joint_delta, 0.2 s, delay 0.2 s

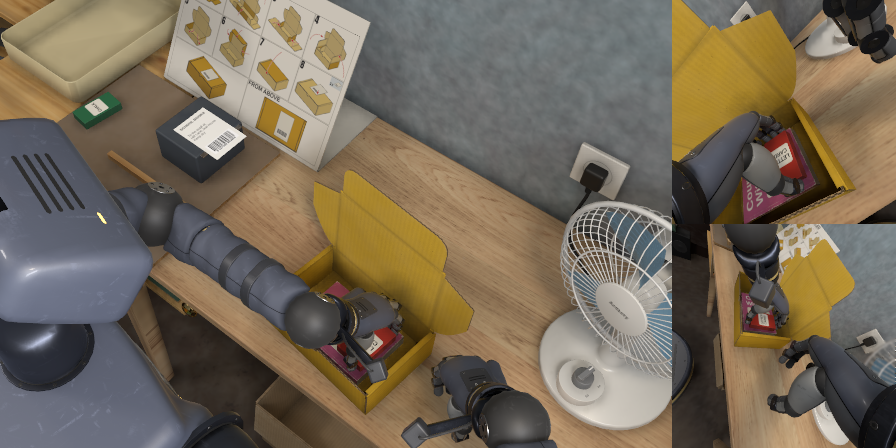R joints 37 84 -53 131 79 -45 -4, 390 -250 144, 0 0 -100, 64 77 0, 50, tips 15 14 124, 23 80 125, 7 79 125, -10 40 66, -21 39 59. L joints 51 8 -85 105 14 -94 82, 438 -82 53, 2 0 -100, -99 11 -2, 75, tips 16 -2 124, 21 -92 126, 4 -92 125, -13 -93 122, -28 -88 109. Torso joints 681. Base. Camera -30 -393 1116, 46 38 -80, 64 -77 1

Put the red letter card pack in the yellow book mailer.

R500500500500500500500501t500500500i500500501m500500500r500500500l500500500 L493501495493491509503486t501480500i500512501m500505500r501503500 B500500500
